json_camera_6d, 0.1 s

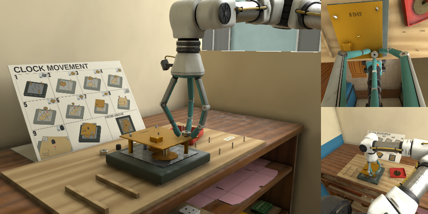R 68 65 793, 0 98 19, 97 -4 24, 30, tips 0 -21 199, 19 11 200, -19 11 199. Base. Camera 320, 0 -98 -20
{"arm": {"position": [0.068, 0.065, 0.793], "rotation": [-0.246, -0.190, 0.951, 0.969, -0.044, 0.242], "gripper": 0.030, "thumb": [0.000, -0.021, 0.199], "index": [0.019, 0.011, 0.200], "middle": [-0.019, 0.011, 0.199]}, "base": [0.000, 0.000, 0.000]}

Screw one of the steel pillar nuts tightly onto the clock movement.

{"arm": {"position": [0.068, 0.064, 0.793], "rotation": [-0.245, -0.190, 0.951, 0.970, -0.044, 0.241], "gripper": 0.022, "thumb": [0.000, -0.017, 0.199], "index": [0.015, 0.008, 0.200], "middle": [-0.015, 0.008, 0.199]}, "base": [0.000, 0.000, 0.000]}
